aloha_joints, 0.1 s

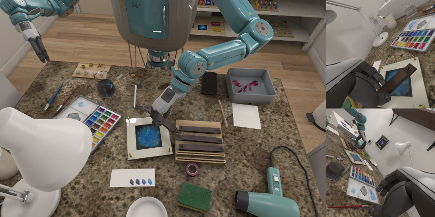R joints 15 48 13 111 88 -73 -37, 477 -319 173, 22 26 -94, 61 72 34, 34, tips 15 23 124, 21 71 126, 5 71 125. L joints 64 49 -61 100 55 -56 20, 573 206 95, 4 -3 -100, -88 47 -4, 17, tips 15 -32 125, 21 -64 125, 4 -64 125. Torso joints 257. Base. Camera 946 327 672, -58 -18 -80, -30 95 0
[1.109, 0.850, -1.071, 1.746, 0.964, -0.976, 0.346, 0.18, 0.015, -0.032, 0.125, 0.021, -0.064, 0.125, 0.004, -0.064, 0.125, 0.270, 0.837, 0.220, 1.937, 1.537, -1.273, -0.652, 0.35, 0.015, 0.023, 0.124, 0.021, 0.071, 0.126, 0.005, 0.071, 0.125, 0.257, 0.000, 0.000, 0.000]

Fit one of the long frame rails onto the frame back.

[1.211, 0.664, -1.107, 1.468, 1.234, -0.949, -0.120, 0.02, 0.016, -0.046, 0.120, 0.020, -0.055, 0.123, 0.004, -0.060, 0.124, 0.269, 0.836, 0.221, 1.936, 1.538, -1.273, -0.654, 0.36, 0.015, 0.022, 0.125, 0.021, 0.071, 0.126, 0.005, 0.071, 0.125, 0.258, 0.000, 0.000, 0.000]
